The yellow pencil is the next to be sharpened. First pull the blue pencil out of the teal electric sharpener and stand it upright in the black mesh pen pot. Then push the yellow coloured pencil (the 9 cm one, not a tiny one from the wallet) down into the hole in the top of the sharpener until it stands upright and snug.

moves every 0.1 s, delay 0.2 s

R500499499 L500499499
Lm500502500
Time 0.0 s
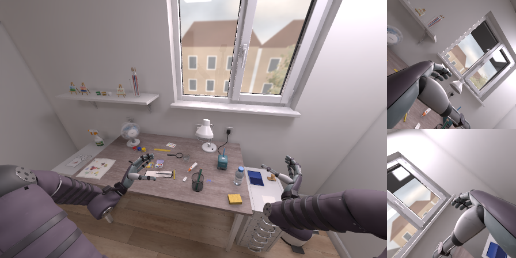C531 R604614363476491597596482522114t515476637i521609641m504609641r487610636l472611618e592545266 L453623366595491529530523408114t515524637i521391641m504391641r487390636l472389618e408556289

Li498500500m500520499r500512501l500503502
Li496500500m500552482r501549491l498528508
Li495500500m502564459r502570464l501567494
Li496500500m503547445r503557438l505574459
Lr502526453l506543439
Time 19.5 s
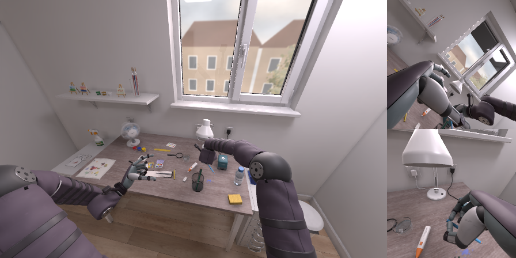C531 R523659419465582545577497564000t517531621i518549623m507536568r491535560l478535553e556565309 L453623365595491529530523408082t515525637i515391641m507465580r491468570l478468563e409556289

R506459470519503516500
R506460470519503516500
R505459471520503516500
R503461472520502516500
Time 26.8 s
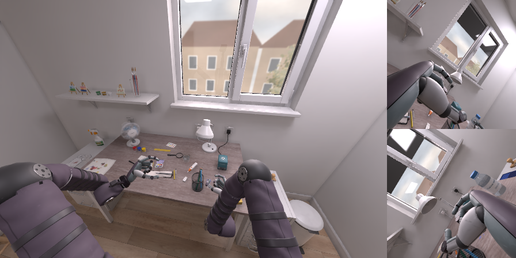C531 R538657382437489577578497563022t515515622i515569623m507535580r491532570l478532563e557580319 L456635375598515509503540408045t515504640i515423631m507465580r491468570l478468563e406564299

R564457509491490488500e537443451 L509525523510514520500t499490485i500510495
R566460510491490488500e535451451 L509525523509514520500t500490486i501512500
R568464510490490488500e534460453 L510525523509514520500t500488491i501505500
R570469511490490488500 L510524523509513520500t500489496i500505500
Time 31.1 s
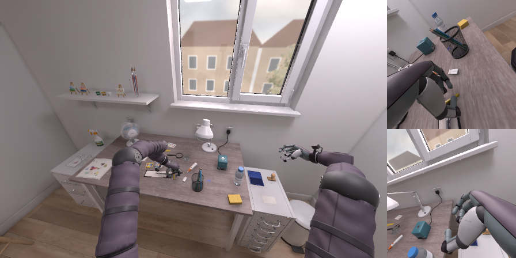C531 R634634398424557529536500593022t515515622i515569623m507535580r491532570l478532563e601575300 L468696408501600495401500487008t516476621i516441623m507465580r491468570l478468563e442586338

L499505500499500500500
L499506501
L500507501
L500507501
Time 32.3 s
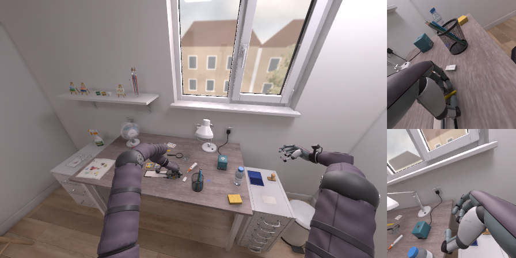C531 R634634398424557529536500593022t515515622i515569623m507535580r491532570l478532563e601574300 L468703408501600494401500487008t516476621i516441623m507465580r491468570l478468563e442591341

L500499499
hold
Lt500500501i499499501
hold
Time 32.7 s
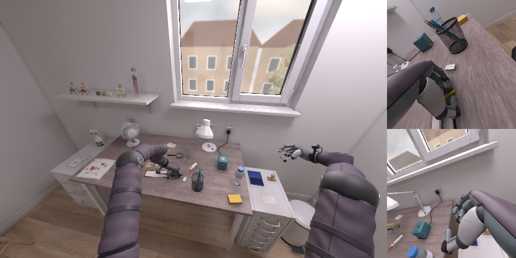C531 R634634399424557529536500593022t515515622i515569623m507535580r491532570l478532563e601575300 L468703409501600494401500487008t516476621i516441622m507465580r491468570l478468563e442592341

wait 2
Lt501496500i500503500
L499500499t501495500i501505500
L499501499i501505500
Li500505500
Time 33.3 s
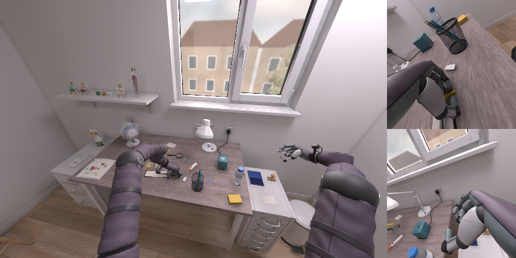C531 R634634398424557529536500593022t515515622i515569623m507535580r491532570l478532563e601575300 L468703408501600494401500487004t516473622i516443623m507465580r491468570l478468563e442591341

L499502499t500499500i500505500
Lt500499500i500505500
Lt500497500i500505500
Lt500497500i500505500
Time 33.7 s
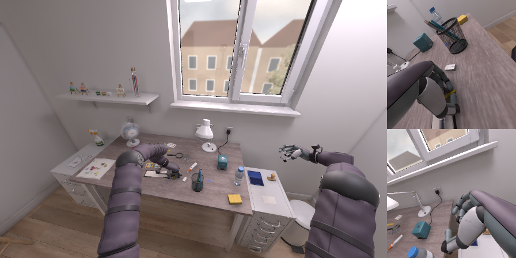C531 R634634398424557529536500593022t515515622i515569623m507535580r491532570l478532563e601575300 L468703409501600494401500487000t517470622i517448623m507465580r491468570l478468563e442592341

Lt500501500i500501500
Lt500499499i500502499m500500499r500500498l500500499
L499501499t500497499i501503498m500500496r500500496l500500497
Lt500497499
Lt500497499i500504499m500500496r500500496l500499497
Li500504499m500500496r500499496l500499497
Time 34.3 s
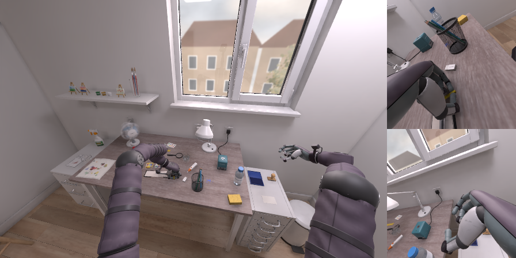C531 R634634398424557529536500593022t515515622i515569623m507535580r491532570l478532563e601575300 L468703409501600494401500487000t517469621i518450622m507465577r491468567l478468561e442592341

Lt500497499m500500496l500499497
Lm500500496r500499497l500499497
hold
L500499499m500499497r500499497l500499497
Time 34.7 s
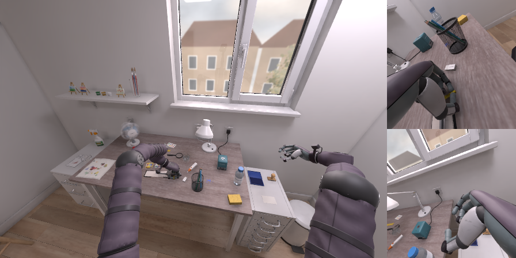C531 R634634398424557529536500593022t515515622i515569623m507535580r491532570l478532563e601575300 L468703409501600494401500487000t517469621i517451622m507465571r491467562l478467557e442592341

L499494499
L499488499500499500500
L499479499498498498500t501496499i501504498m500499499r500499499l500499499
L499471499496497496500
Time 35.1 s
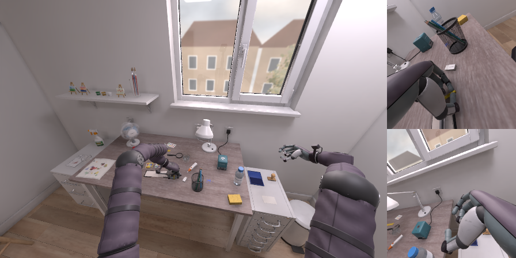C531 R634634398424557529536500593022t515515622i515569623m507535580r491532570l478532563e601575300 L468702409501600494401500487000t517469621i517451623m507464568r491466560l478466554e442591341

L499465500493495493500
L499461501491493491500
L505460502488490488500
L512460502487489486500
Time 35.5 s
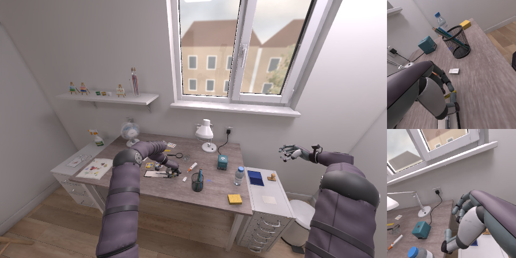C531 R634634398424557529536500593022t515515622i515569623m507535580r491532570l478532563e601574300 L468692408507599489402505482000t517468621i518451623m507463568r491465559l478465553e441588339

L523464502485488485500
L534470501485488484500
L543474501484488484500
L547477501484488484500
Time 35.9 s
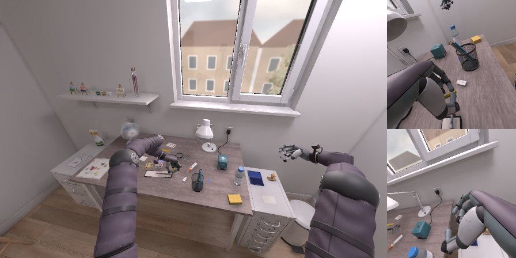C531 R634634398424557529536500593022t515515622i515569623m507535580r491532570l478532563e601575300 L475681408523594476406515469000t517468621i518451623m507463568r491465559l478465553e439588339

L548478501484487484500
L549478500484487484500
L549478500484487484500
L549478499485488484500
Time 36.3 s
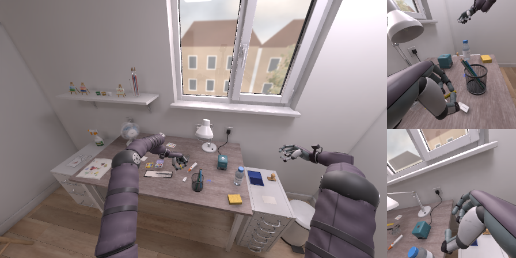C531 R634634398424557529536500593022t515515622i515569623m507535580r491532570l478532563e601575300 L489674408540585466413523455000t517468621i518451623m507463568r491465559l478465553e440590340

L549479500485488484500
L548480499485487484500
L549480500484487484500
L549481500484487484500e508504503
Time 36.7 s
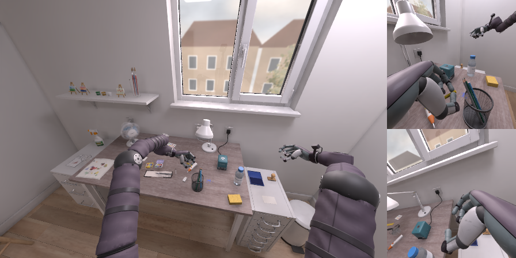C531 R634634398424557529536500593022t515515622i515569623m507535580r491532570l478532563e601574300 L507666408560569459426528438000t517468621i518451623m507463568r491465559l478465553e441592341

L548482503484487484500
L547484506485487484500
L545487511485487484500
L544491516485487484500
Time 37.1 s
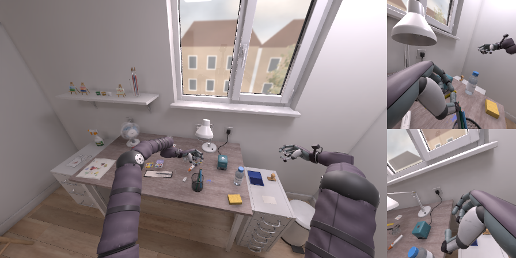C531 R634634398424557529536500593022t515515622i515569623m507535580r491532570l478532563e601574300 L524660409576550458440527424000t517468621i518451623m507463568r491465559l478465553e444593342

L543494522484487484500
L542497527484487484500
L541500532484487484500
L540502534485487484500
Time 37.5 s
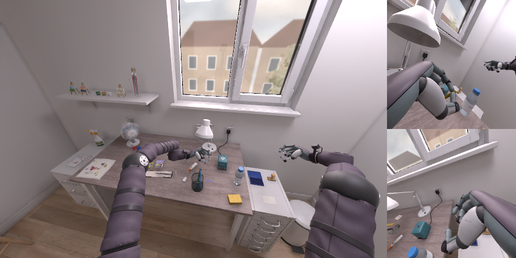C531 R634634398424557529536500593022t515515622i515569623m507535580r491532570l478532563e601575300 L536657414587532462454523414000t517468621i518451623m507463568r491465559l478465553e448601345

L539503535485487484500
L538503534485487485500
L534503532486488486500
L531502528488489488500
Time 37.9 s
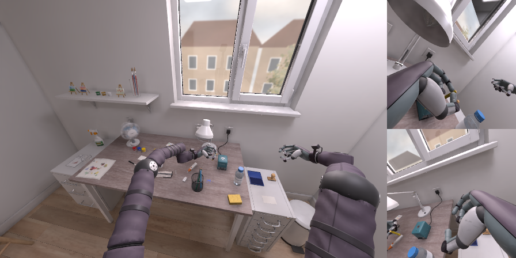C531 R634634398424557529536500593022t515515622i515569623m507535580r491532570l478532563e601574300 L549656425595511470468514406000t517468621i518451623m507463568r491465559l478465553e456614348

L526502524490490489500
L522501520492492491500
L517501515493494493500
L513500511495495495500
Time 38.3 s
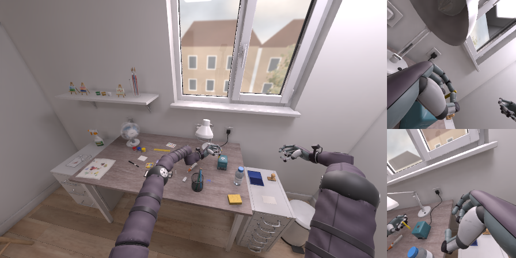C531 R634634398424557529536500593022t515515622i515569623m507535580r491532570l478532563e600574300 L560656436598493481481504402000t517468621i518451623m507463568r491465559l478465553e466624348

L508499506
L504499503498498498500
hold
L500499499
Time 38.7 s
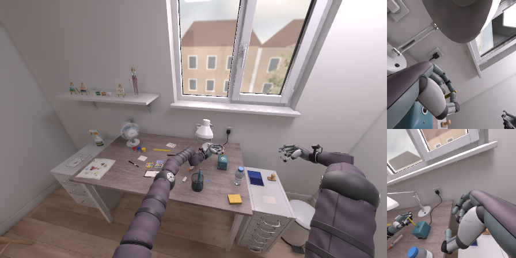C531 R634634398424557529536500593022t515515622i515569623m507535580r491532570l478532563e600574300 L564656439598488485485500401000t517468621i518451623m507463568r491465559l478465553e471629347

hold
hold
hold
hold
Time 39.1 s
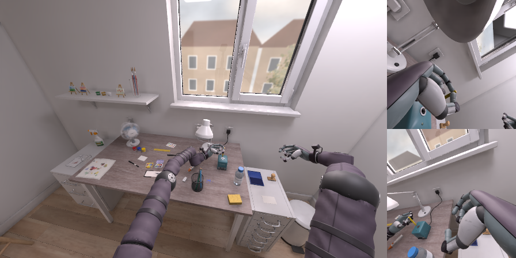C531 R634634398424557529536500593022t515515622i515569623m507535580r491532570l478532563e600574300 L564656439598488485485500401000t517468621i518451623m507463568r491465559l478465553e471629347

Lt500497500i501505497
hold
L498498498
hold
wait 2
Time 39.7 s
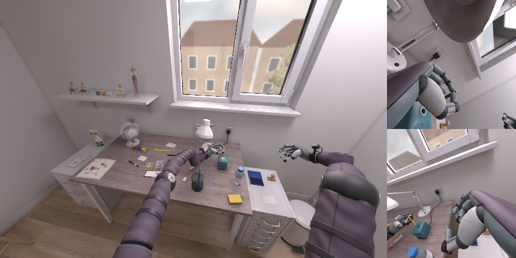C531 R634634398424557529536500593022t515515622i515569623m507535580r491532570l478532563e600574300 L564656439598488485485500401000t517468622i518452623m507463568r491465559l478465553e471629347

L500502499501500498500
L500506498502500496500
L501510497
L500510497501500496500
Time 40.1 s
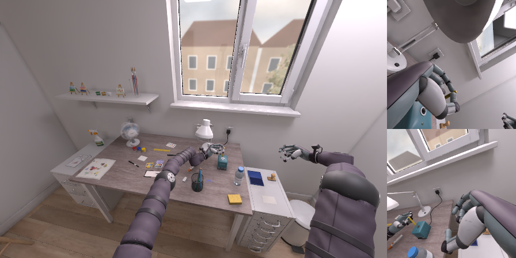C531 R634634398424557529536500593022t515515622i515569623m507535580r491532570l478532563e600574300 L564657439598487485485501401000t517468622i518452623m507463568r491465559l478465553e471630347

L499510498
L499509498
L499509498
L499507498
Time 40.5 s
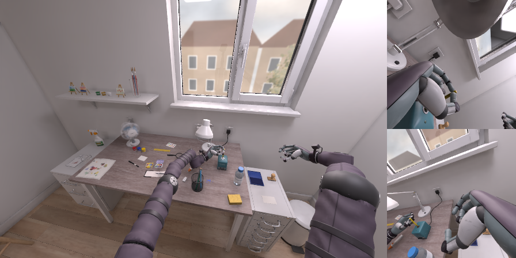C531 R634634398424557529536500593022t515515622i515569623m507535580r491532570l478532563e600574300 L564660439598484485485502401000t517468622i518452623m507463568r491465559l478465553e474636346

L499507498
L498506499
hold
hold
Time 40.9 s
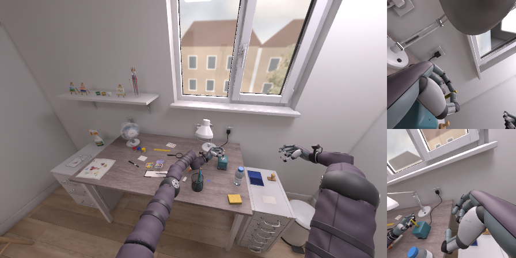C531 R634634398424557529536500593022t515515622i515569623m507535580r491532570l478532563e600574300 L564663439598483485485502401000t517468622i518452623m507463568r491465559l478465553e476639345

hold
hold
L499499498501500503500
L498500497501500506500
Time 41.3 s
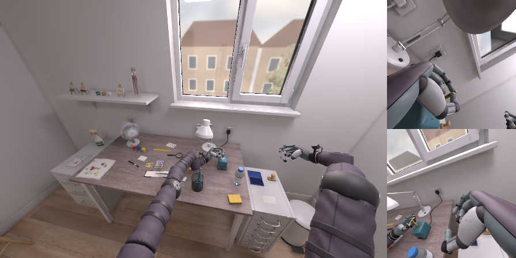C531 R634634398424557529536500593022t515515622i515569623m507535580r491532570l478532563e600574300 L564664439597483485485502401000t517468622i518452623m507463568r491465559l478465553e477640344

L498501497502500509500
L497502497502500511500
L497502498502500512500
L497502498502500512500
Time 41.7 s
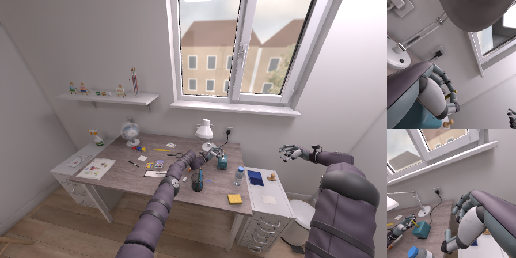C531 R634634398424557529536500593022t515515622i515569623m507535580r491532570l478532563e600574300 L564665438598491485485502401000t517468622i518452623m507463568r491465559l478465553e474635346

L497503498502500511500
L498504498501500509500
L498506498501500506500
L499505498
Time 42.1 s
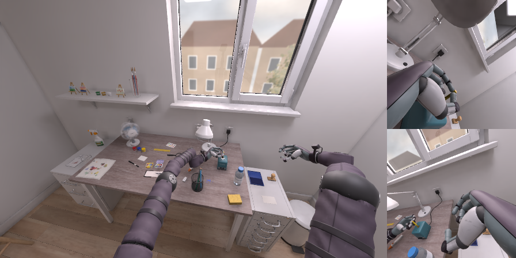C531 R634634398424557529536500593022t515515622i515569623m507535580r491532570l478532563e600574300 L564667438599504485485502401000t517469622i518451623m507463568r491465559l478465553e472629347

L499504498
L499502498500500501500
hold
hold
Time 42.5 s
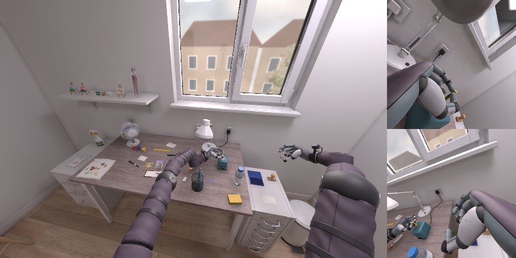C531 R634634398424557529536500593022t515515622i515569623m507535580r491532570l478532563e600574300 L564668438599506485485502401000t517469622i518451623m507463568r491465559l478465553e472629347

hold
L498498499i500503498
L497497499t500499499i500501499
Lt500501500i500499500
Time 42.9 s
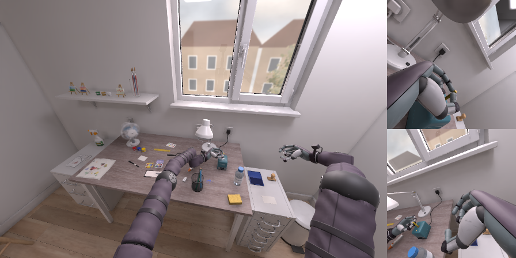C531 R634634398424557529536500593022t515515622i515569623m507535580r491532570l478532563e600574300 L564669438599506485485502401000t517469622i518451623m507463568r491465559l478465553e472629347

Lt499504500i500497500
Lt499506502i500495500
L497497499t498515500i498483499m500501505r500502505l500502504
L490494500t499511500i498485500m500501507r500502507l500502505
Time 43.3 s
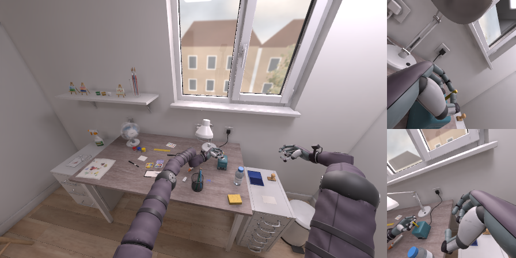C531 R634634398424557529536500593022t515515622i515569623m507535580r491532570l478532563e600574300 L563668438599506485485502401002t516472622i518448623m507463568r491465559l478465553e471628347

L480490500t499507499m500500508r500501507l500502506
L467485495500498500500i499497500m500501506r500501506l500501505
L458482487500497500500m499501505l500501504
L451480474499495500500
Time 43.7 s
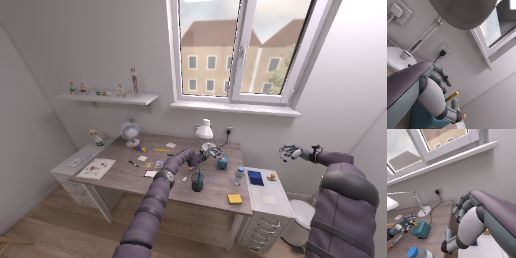C531 R634634398423557529536500593022t515515622i515569623m507535580r491532570l478532563e600574300 L557666438599506486486502401020t515484622i515433623m507465578r491468568l478468561e467625348

L450480463499494500500r500500501e426454490
L451480455499493500500e426458485
L453481453499493501500
L459483457499494501500
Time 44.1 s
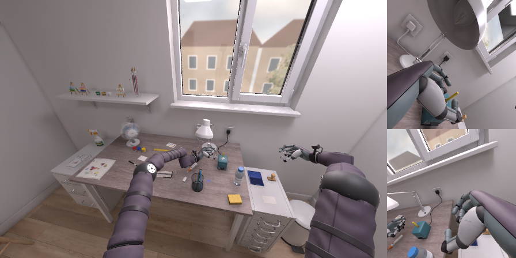C531 R634634398423557529536500593022t515515622i515569623m507535580r491532570l478532563e601575300 L544660430600506492492501400020t515484622i515433623m506465580r491468570l478468562e444611346

L466486464499495500500
L477490475
hold
hold
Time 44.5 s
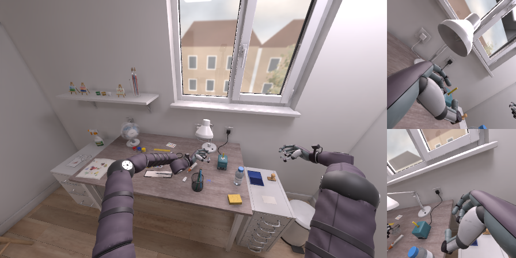C531 R634634398423557529536500593022t515515622i515569623m507535580r491532570l478532563e601575300 L533656419600507499499500400020t515484622i515433623m506465580r491468570l478468562e428603340

hold
hold
hold
hold
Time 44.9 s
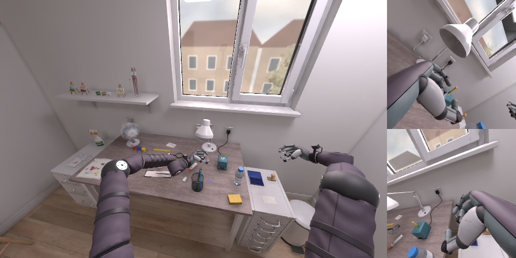C531 R634634398424557529536500593022t515515622i515569623m507535580r491532570l478532563e601575300 L531655418600507499499500400020t515484622i515433623m506465580r491468570l478468562e426602339

hold
hold
hold
hold
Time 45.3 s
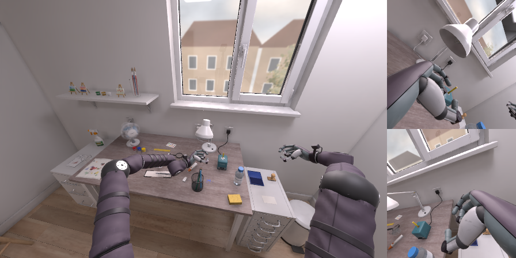C531 R634634398424557529536500593022t515515622i515569623m507535580r491532570l478532563e601575300 L531655418600507499499500400020t515484622i515433623m506465580r491468570l478468562e426602339

hold
hold
hold
hold
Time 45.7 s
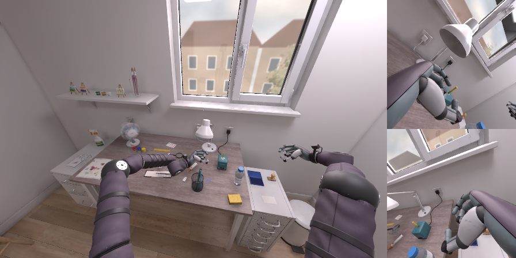C531 R634634398424557529536500593022t515515622i515569623m507535580r491532570l478532563e601575300 L531655418600507499499500400020t515484622i515433623m506465580r491468570l478468562e426602339

done
